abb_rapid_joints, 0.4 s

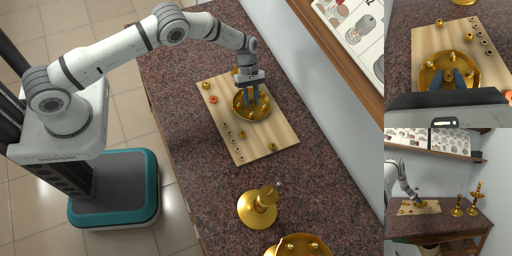R joints -21 73 61 -46 66 -51, 725 93 40, 10 -66 -74, -99 -15 0, 28. Torso joints 605. Base. Camera 456 -515 1060, 2 45 -89, 100 -8 -2
MoveAbsJ [-20.6,73.0,60.9,-46.0,65.6,-50.9], vmax, fine, tool0;
g_MoveTo 27.7;
Set_torso [604.9];
Set_base [0.0,0.0,0.0];

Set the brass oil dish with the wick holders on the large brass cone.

MoveAbsJ [-19.8,65.3,67.2,-46.0,66.2,-52.5], vmax, fine, tool0;
g_MoveTo 16.4;
Set_base [-0.2,0.0,0.0];
